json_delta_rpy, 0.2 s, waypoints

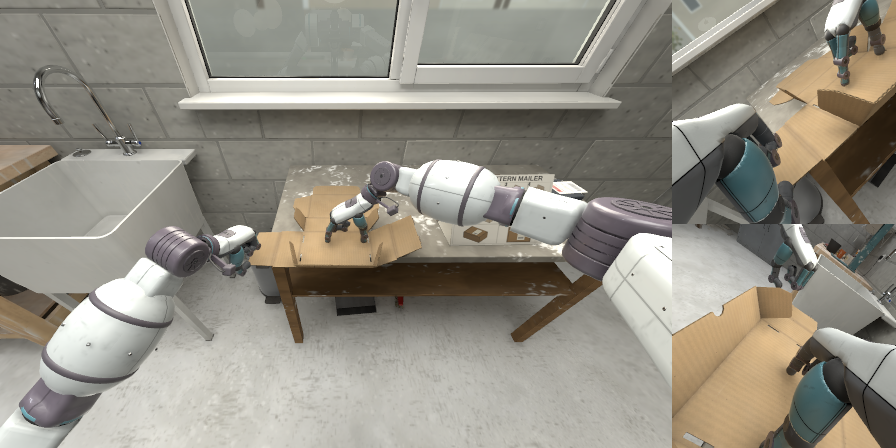R 769 -31 791, 0 0 -100, 0 100 0, 68, tips 22 -3 154, 21 117 155, 8 54 91. L 675 255 801, 17 -5 -98, -95 27 -17, 0, tips 24 -30 133, 30 -52 80, 7 -50 80. Base. Head 0 43. Camera 227 0 1361, 73 0 -68, 0 -100 0

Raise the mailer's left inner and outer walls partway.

{"right": {"position": {"x": -0.8, "y": -0.9, "z": -13.5}, "rotation": {"roll": -0.6, "pitch": 0.3, "yaw": 0.2}, "grip": 0.59, "thumb": {"thumb_x": -0.3, "thumb_y": 0.0, "thumb_z": -0.1}, "index": {"index_x": 0.8, "index_y": 3.0, "index_z": -0.5}, "middle": {"middle_x": 0.0, "middle_y": 0.0, "middle_z": -0.3}}, "left": {"position": {"x": 2.4, "y": -0.7, "z": -10.6}, "rotation": {"roll": 0.3, "pitch": 0.3, "yaw": -0.1}, "thumb": {"thumb_x": -0.2, "thumb_y": 0.0, "thumb_z": 0.9}, "index": {"index_x": -0.2, "index_y": 0.5, "index_z": 0.1}, "middle": {"middle_x": 0.0, "middle_y": 0.0, "middle_z": 0.1}}}
